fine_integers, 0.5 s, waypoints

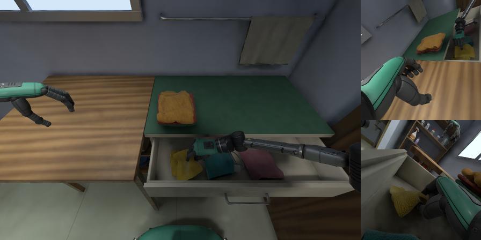R 428 -44 691, -1 48 -88, -1 88 48, 0, tips 13 36 124, 17 56 124, 7 44 63, -10 43 56, -22 42 51. L 445 376 962, 0 -26 -97, -65 74 -20, 60, tips 15 -9 125, 21 -84 125, 4 -84 125, -13 -84 121, -28 -87 109. Base. Head 0 41. Camera 141 0 1286, 66 0 -75, 0 -100 0
42782,-4404,69056,175,-30367,-7754,0,1344,3602,12351,1691,5612,12437,664,4449,6308,-1000,4269,5628,-2203,4187,5109,44501,37555,96151,10487,-28459,3716,5961,1512,-941,12459,2093,-8376,12503,389,-8426,12520,-1280,-8428,12127,-2787,-8684,10939,0,0,0,-10,7197

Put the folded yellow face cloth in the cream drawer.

42781,-5004,67856,206,-30513,-7426,0,1947,7021,10642,2273,2565,10722,660,4454,6305,-1015,4295,5686,-2167,4193,5109,44518,37537,96113,10412,-28503,3865,5998,1496,-1001,12456,2088,-8359,12503,393,-8386,12523,-1273,-8315,12129,-2760,-8631,10940,5,-17,1,-20,7204
